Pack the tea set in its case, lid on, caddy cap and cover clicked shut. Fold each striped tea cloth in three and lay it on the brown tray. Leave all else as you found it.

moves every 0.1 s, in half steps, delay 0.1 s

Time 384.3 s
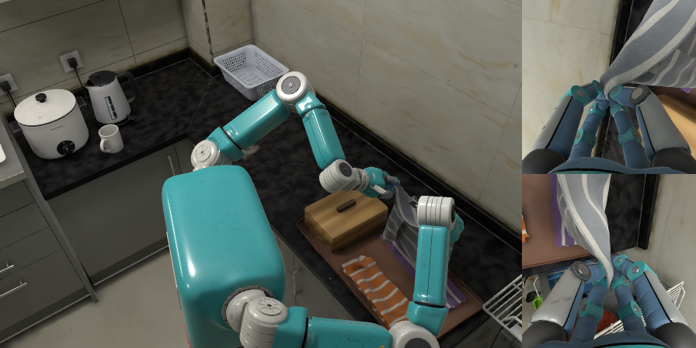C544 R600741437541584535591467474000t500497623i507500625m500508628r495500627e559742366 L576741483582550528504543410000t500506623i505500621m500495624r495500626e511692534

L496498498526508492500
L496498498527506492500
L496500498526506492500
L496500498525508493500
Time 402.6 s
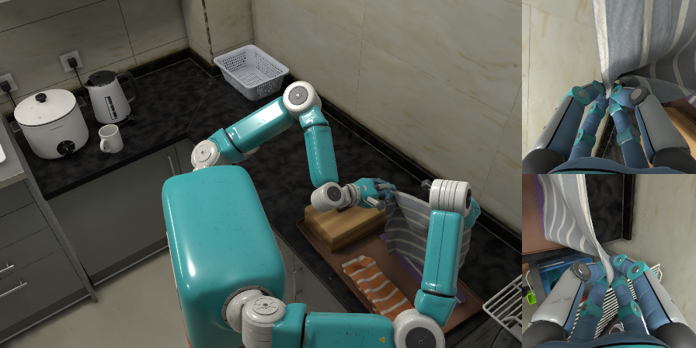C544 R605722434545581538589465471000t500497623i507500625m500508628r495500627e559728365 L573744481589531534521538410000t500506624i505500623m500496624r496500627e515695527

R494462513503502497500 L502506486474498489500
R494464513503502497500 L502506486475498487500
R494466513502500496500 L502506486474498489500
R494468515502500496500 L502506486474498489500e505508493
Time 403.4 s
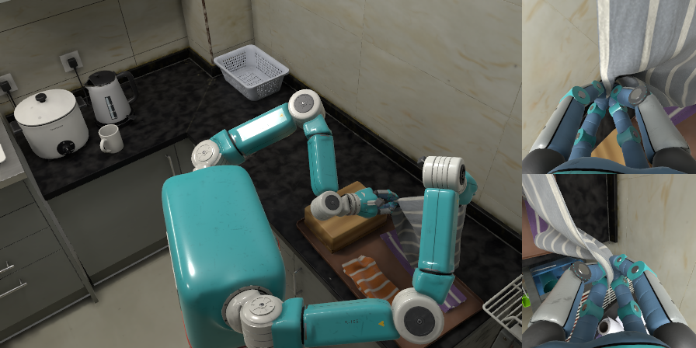C544 R603709441549577541587462468000t500497623i507500625m500508628r495500627e559719372 L575749474593527524526496404000t500506624i505500623m500496624r496500627e518702526

R489478521503500497500 L501510483474498491500e507514494
R487480520503502497500 L500510485474498491500e504502486
R486482522503502497500 L502510486474500491500e504506491
R485484524503500497500 L502512486473500492500e505510493
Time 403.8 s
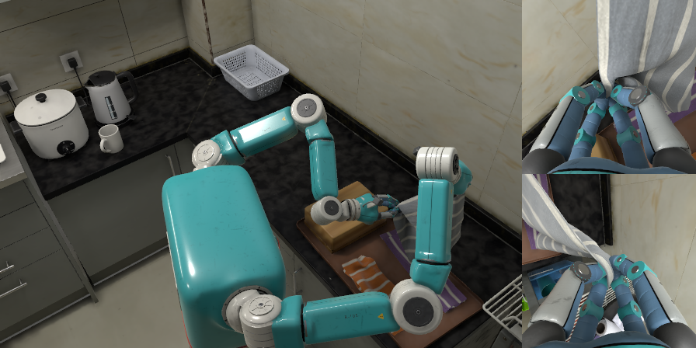C544 R601704445550575542586461466000t500497623i507500625m500508628r495500627e559717375 L576752471595525520526474407000t500506624i505500623m500496624r496500627e519705525

R485488524503500497500 L502514486473500492500e504508491
R484488521 L500514485473500492500e506516492
R483490523503502497500 L500512485473500492500e507522499
R485490524 L501512487475500493500e505514493
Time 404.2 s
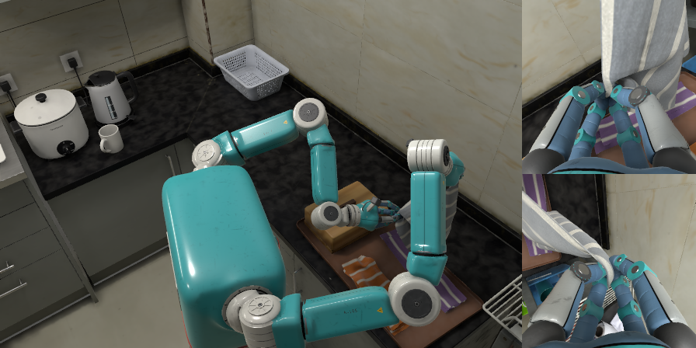C544 R598702451552574543585461465000t500497623i507500625m500508628r495500627e559715379 L576755468596524515524454415000t500506624i505500623m500496624r496500627e520707523

R486494522503500497500 L501512487476500494500e503504488
R486494518 L501508487478500495500e503506493
R486492516 L500506489482500496500e503508493
R488494517501500498500 L500508491484500497500e502506495
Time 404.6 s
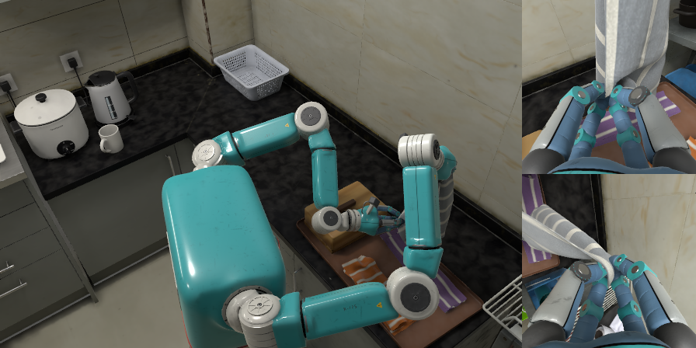C544 R595702455553572544584460464000t500497623i507500625m500508628r495500627e559715382 L577758465597522511522439424000t500506624i505500623m500496624r496500627e521709522

R492494514 L499506493488502497500e501500494
R492494509503500499500 L499504493490502498500
R493494506 L498502495492500499500e502502496
R494496504501500498500 L499502497494500499500e501502498
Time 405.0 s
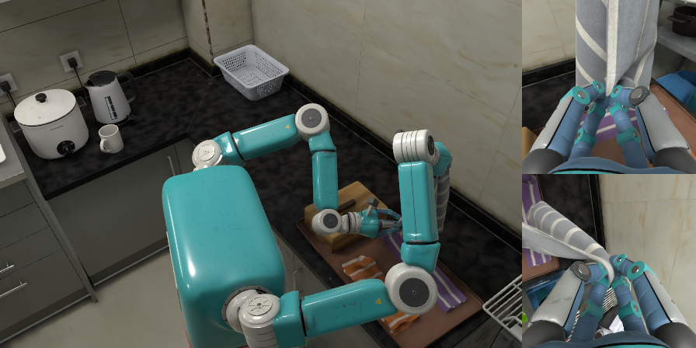C544 R594701458554571545584460463000t500497623i507500625m500508628r495500627e558714384 L577759463597521508521432430000t500506624i505500623m500496624r496500627e522710521

hold
R497496501 L498500499
L498498499
hold
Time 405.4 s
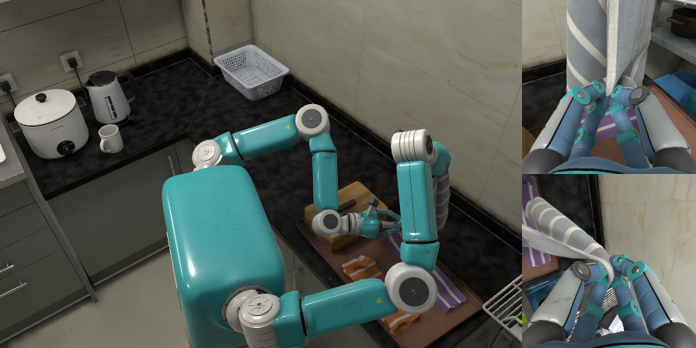C544 R594701459554571545584459463000t500497623i507500625m500508628r495500627e558714385 L578760463597521508521431431000t500506624i505500623m500496624r496500627e522710520

hold
hold
hold
hold
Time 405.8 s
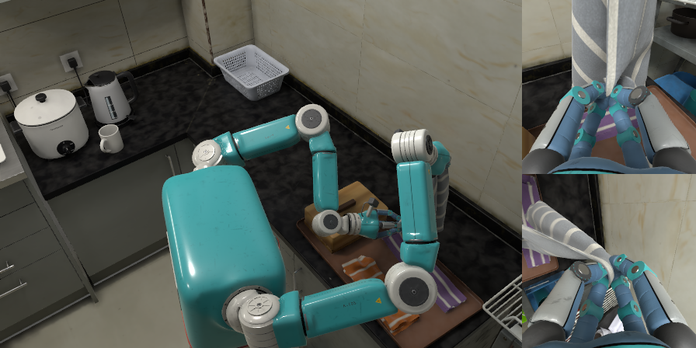C544 R594701459554571545584459463000t500497623i507500625m500508628r495500627e558714385 L578760463597521508521431431000t500506624i505500623m500496624r496500627e522710520

hold
hold
hold
hold
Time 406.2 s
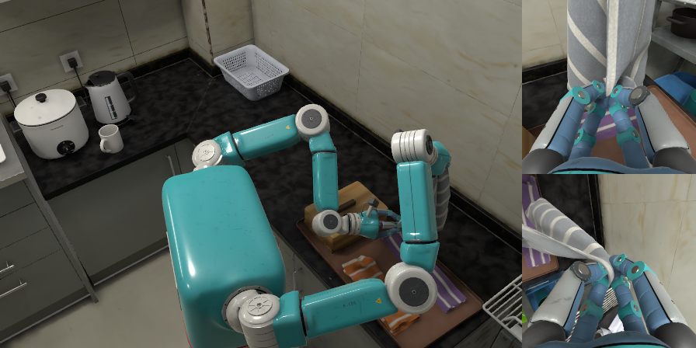C544 R594701459554571545584459463000t500497623i507500625m500508628r495500627e558714385 L578760463597521508521431431000t500506624i505500623m500496624r496500627e522710520

Lm500542448r549500441
Lt500474477i466500466m500535463r540500460
Lt500496492i490500489m500511487r518500482
Lt500515499i514500500m500485499r489500496
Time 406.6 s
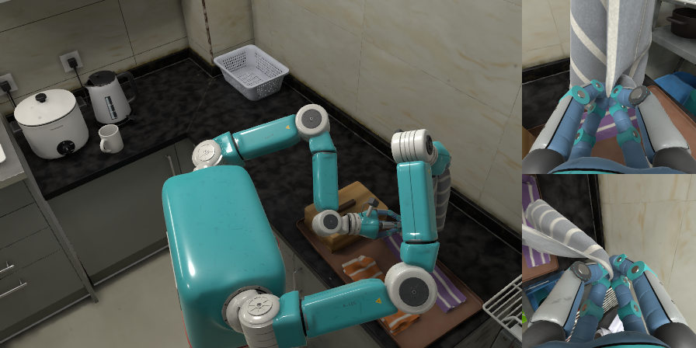C544 R594701459554571545584459463000t500497623i507500625m500508628r495500627e558714385 L578760463597521508521431431000t500506623i506500623m500495623r496500627e522710520

Lt500519500i518500501m500480500r478500497
Lt500519501i520500502m500480502r477500497
Lt500509501i512500502m500489502r486500500
Lt500501501i504500501
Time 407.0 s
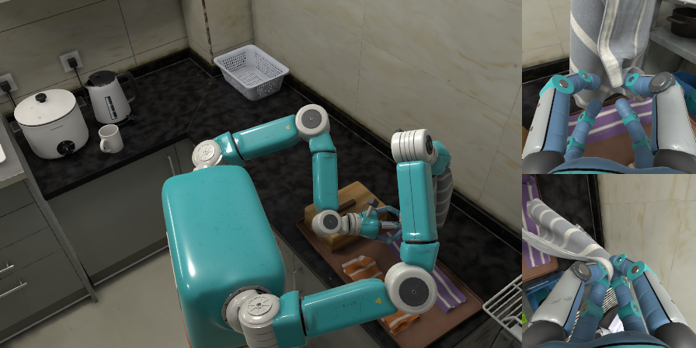C544 R594701459554571545584459463000t500497623i507500625m500508628r495500627e558714385 L577760463597521508521431431034t500525622i523500622m500478622r478500622e522710520

hold
Li498500500r501500501
hold
Li499500500
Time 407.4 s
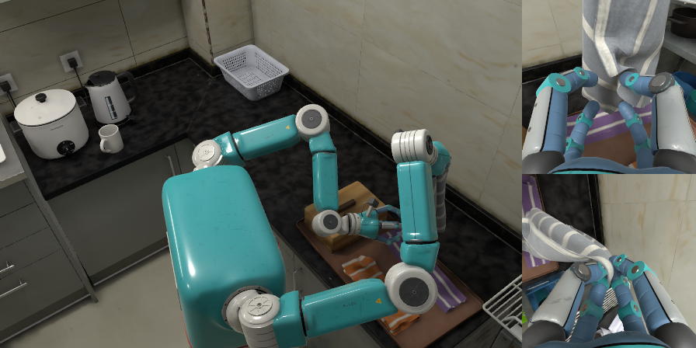C544 R594701459554571545584459463000t500497623i507500625m500508628r495500627e558714385 L577760463597521508521431431035t500524623i524500623m500476623r476500623e522710520

hold
L496496500e499494497
L489496500e498488490
L484496497e497482488
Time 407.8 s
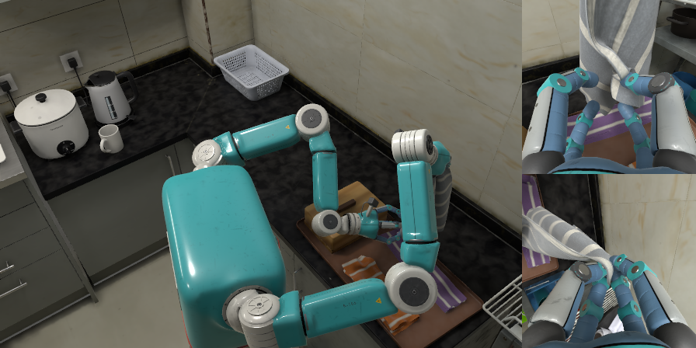C544 R594701459554571545584459463000t500497623i507500625m500508628r495500627e558714385 L577760463597521508521431431035t500524623i524500623m500476623r476500623e522710520

L483496499e496482485
L481496498
L477498497
L477500497e499496487
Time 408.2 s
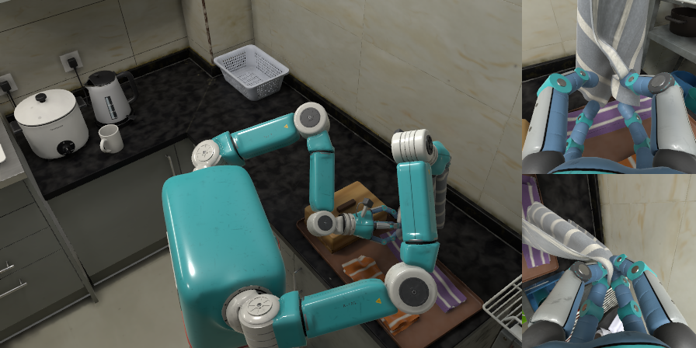C544 R594701459554571545584459463000t500497623i507500625m500508628r496500627e558714385 L573760463597521508521431431035t500524623i524500623m500476623r476500623e521706518

L477506497e499492487
L479508497e499494482
L483508499e499494482
L486508498e499494482
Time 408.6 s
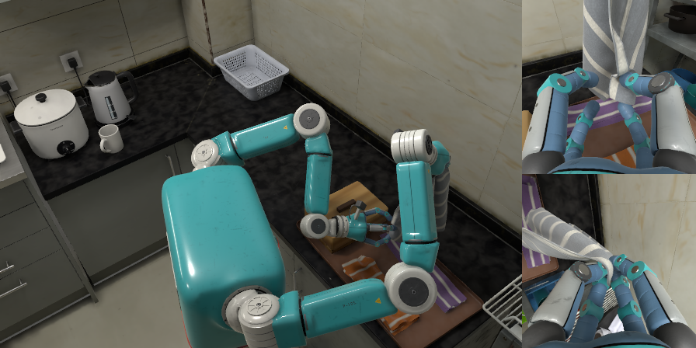C544 R593701459554571545584459463000t500497623i507500625m500508628r496500627e558714384 L569762462597521508520431431035t500524623i524500623m500476623r476500623e521705515

L488508497e498494479
L494504499e499496488
hold
Rt500534467
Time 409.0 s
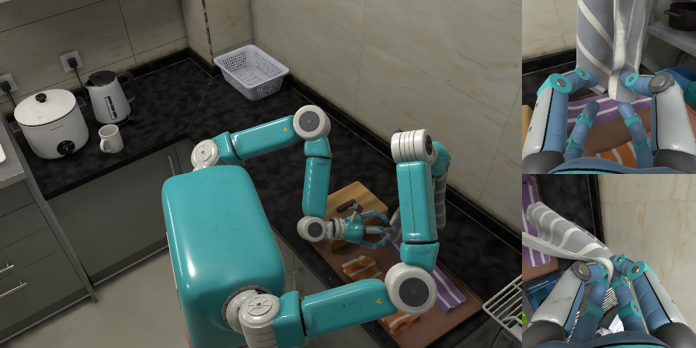C544 R594701459554571545584459463000t500497623i507500625m500508628r495500627e558714384 L567763462597521508521431431035t500524623i524500623m500476623r476500623e520704512

hold
hold
hold
hold
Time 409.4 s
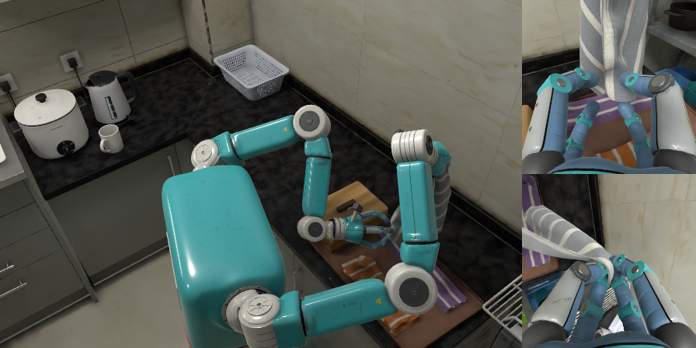C544 R594701459554571545584459463000t500497623i507500625m500508628r496500627e558714384 L567763462597521508521431431035t500524623i524500623m500476623r476500623e520704512

hold
hold
hold
hold
